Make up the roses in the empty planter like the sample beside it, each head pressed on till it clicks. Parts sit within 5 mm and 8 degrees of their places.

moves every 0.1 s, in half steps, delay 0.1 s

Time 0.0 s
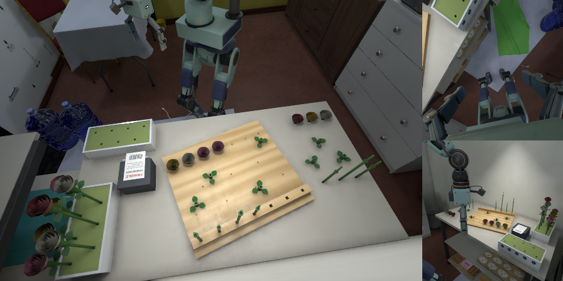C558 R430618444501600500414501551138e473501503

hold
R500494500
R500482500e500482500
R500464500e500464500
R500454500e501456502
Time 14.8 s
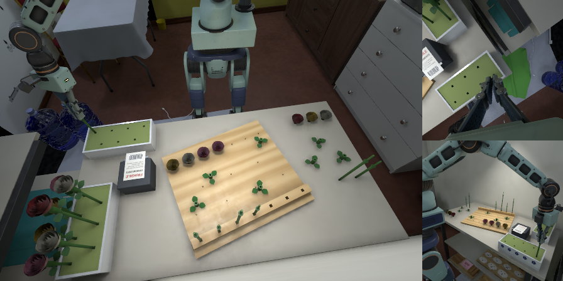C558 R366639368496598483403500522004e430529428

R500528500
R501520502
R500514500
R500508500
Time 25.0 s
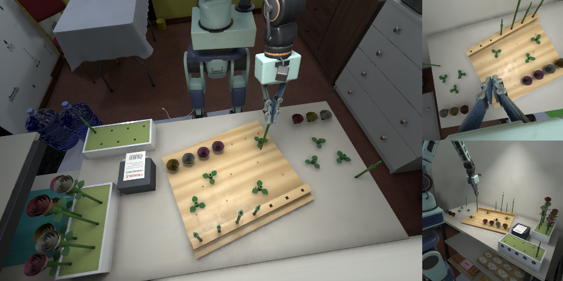C558 R533618346505595469401500483004e504492429

R393490521503508501500
R393490519502506499500
R391490520500506500500
R392490517501508502500
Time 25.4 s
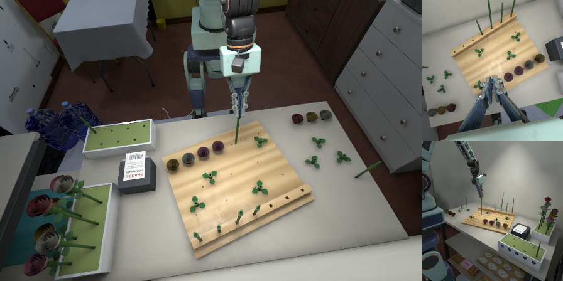C558 R512616351504595470401500487004e497490435

R393490515501508502500
R391490515501506502500
R391490515500506500500
R388490512500506500500
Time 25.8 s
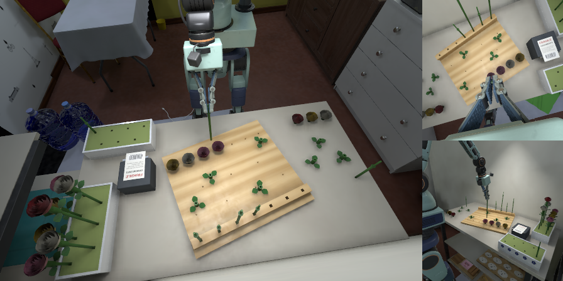C558 R486613355502595469400500493004e488488441

R389490510501506502500
R391490509501508502500
R391490509501508502500
R389490508500508500500
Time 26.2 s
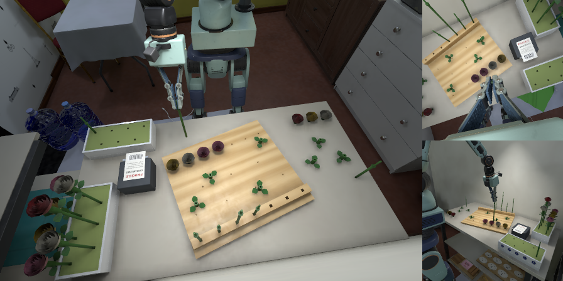C558 R465611356501595469400500497004e483489442

R390490505500506500500
R391490503501506502500
R391492501499508503500
R391492501499508503500
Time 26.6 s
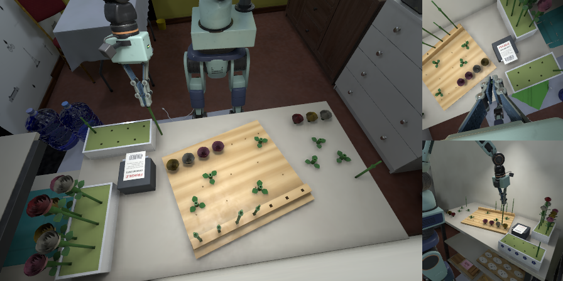C558 R437609357500595469400500503004e473492440

R390492499500508500500
R391492496500506500500
R391494495499506503500
R392494494499506503500
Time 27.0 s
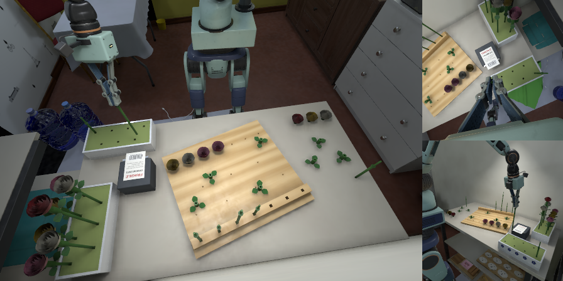C558 R416607357499595469400501507004e464496437

R391498495
R392502492500502500500
R398512490
R413522491499504503500
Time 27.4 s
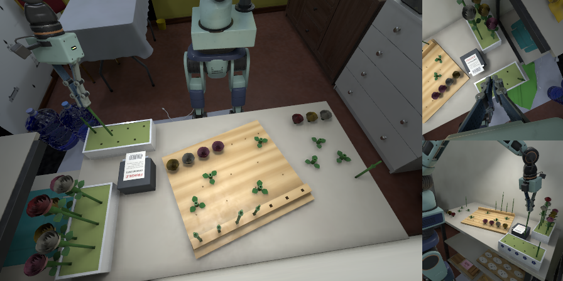C558 R392607355498595470400501510004e451505432

R445534493
R478538497
R496524499
hold
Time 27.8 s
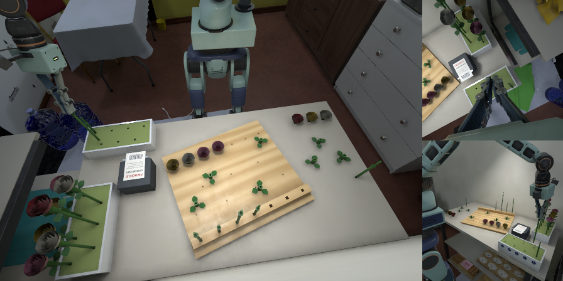C558 R380614354497595469401500511004e443514428

hold
hold
hold
R492514503
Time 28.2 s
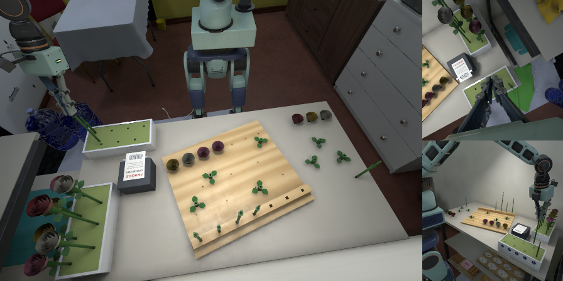C558 R380614354496595469401500512004e443514429

R483528506
R485532505
R496524501
R502516499
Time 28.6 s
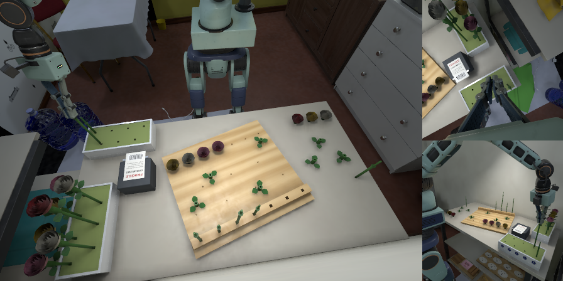C558 R377619355496595469401500512004e440517428

R502514499
R500510500
hold
hold
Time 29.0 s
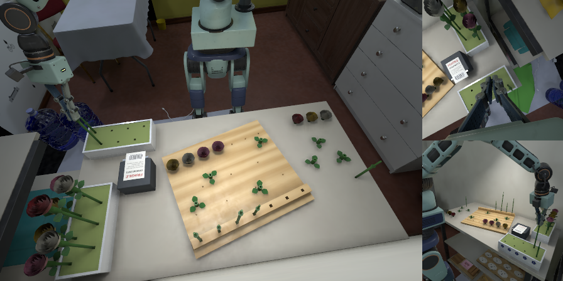C558 R377622354496595469401500512004e440518428

R500500500
R500502500
R500514500
R500528500
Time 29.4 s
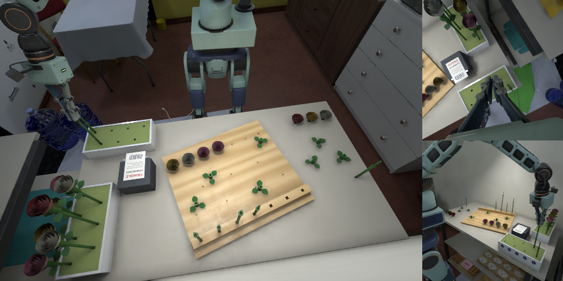C558 R377623354496595469401500512004e439518427

R500532500
R500528500
R500522500
R500514500
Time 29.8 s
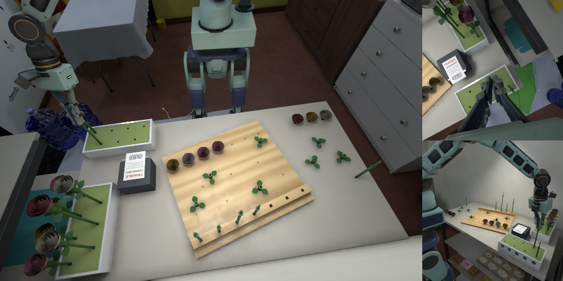C558 R377629354496595469401500512004e438520427

R500506500
hold
hold
hold
R500500500500500500514
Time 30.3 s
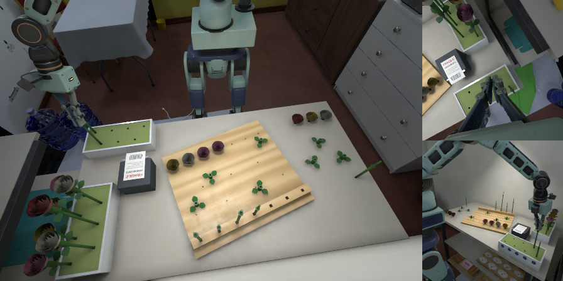C558 R377630354496595469401500512004e437521426

hold
hold
hold
hold
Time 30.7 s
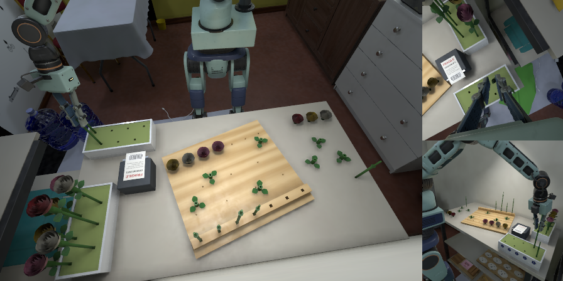C558 R377630354496595469401500512020e437521426

R500484500
R500460500500500500510
R513440494
R533434485
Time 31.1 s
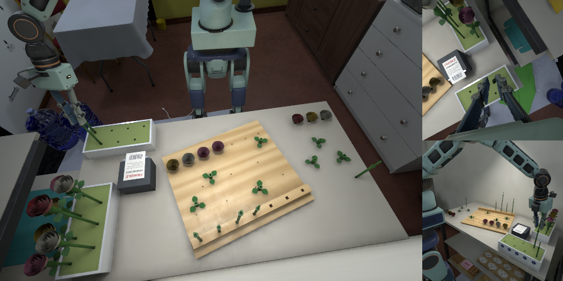C558 R377626354496595469401500512020e439519427

R558446472
R580470463
R595492456
R599500454
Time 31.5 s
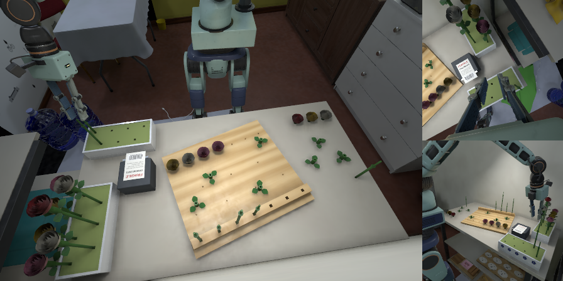C558 R392615348496595469401500512030e450510426

R599504454500502500500
R597506455
R597508455
R597508455
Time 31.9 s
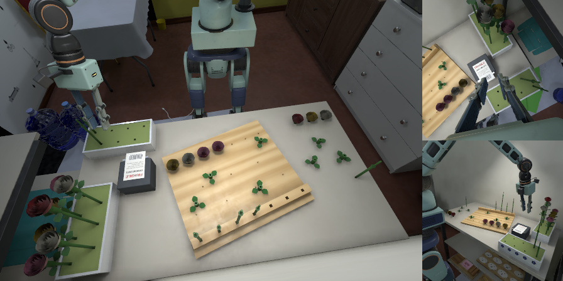C558 R413616338495595469401499513030e461506421

R597506455499502498500
R599508454
R597508457
R597508457500502500500
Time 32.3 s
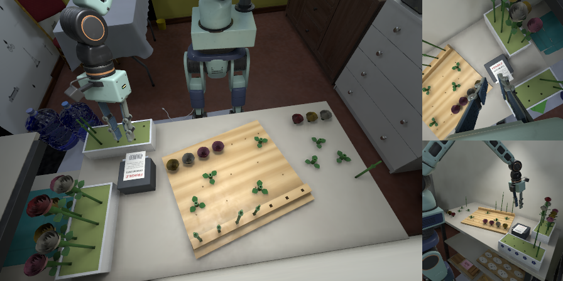C558 R434618328496595469401500514030e471505416

R595506456
R597508455
R595508456
R597508455500502500500
